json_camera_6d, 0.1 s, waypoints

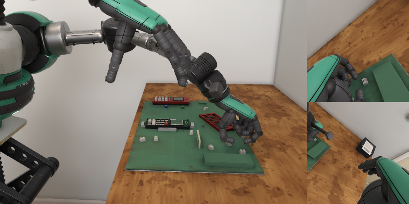R -12 -42 490, 0 95 31, 100 2 -6, 96, tips 15 -12 123, 21 106 124, 4 106 125, -13 107 122, -28 104 102. L 217 109 760, 0 95 31, -100 0 0, 10, tips 17 -29 106, 18 -65 108, 7 -43 74, -10 -40 66, -22 -39 59. Base. Camera 365, 0 -95 -31
{"right": {"position": [-0.012, -0.042, 0.490], "rotation": [0.066, -0.306, 0.950, 0.998, 0.017, -0.063], "gripper": 0.096, "thumb": [0.015, -0.012, 0.123], "index": [0.021, 0.106, 0.124], "middle": [0.004, 0.106, 0.125], "ring": [-0.013, 0.107, 0.122], "little": [-0.028, 0.104, 0.102]}, "left": {"position": [0.217, 0.109, 0.760], "rotation": [0.000, 0.308, -0.952, -1.000, -0.001, -0.001], "gripper": 0.010, "thumb": [0.017, -0.029, 0.106], "index": [0.018, -0.065, 0.108], "middle": [0.007, -0.043, 0.074], "ring": [-0.010, -0.040, 0.066], "little": [-0.022, -0.039, 0.059]}, "base": [0.000, 0.000, 0.000]}

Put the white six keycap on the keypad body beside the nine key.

{"right": {"position": [-0.012, -0.043, 0.490], "rotation": [0.065, -0.307, 0.949, 0.998, 0.017, -0.063], "gripper": 0.096, "thumb": [0.015, -0.012, 0.123], "index": [0.021, 0.106, 0.124], "middle": [0.004, 0.106, 0.125], "ring": [-0.013, 0.107, 0.122], "little": [-0.028, 0.104, 0.102]}, "left": {"position": [0.227, 0.118, 0.757], "rotation": [0.001, 0.308, -0.952, -1.000, 0.008, 0.001], "gripper": 0.010, "thumb": [0.017, -0.029, 0.106], "index": [0.018, -0.065, 0.108], "middle": [0.006, -0.044, 0.073], "ring": [-0.010, -0.041, 0.065], "little": [-0.022, -0.039, 0.059]}, "base": [0.000, 0.001, 0.001]}
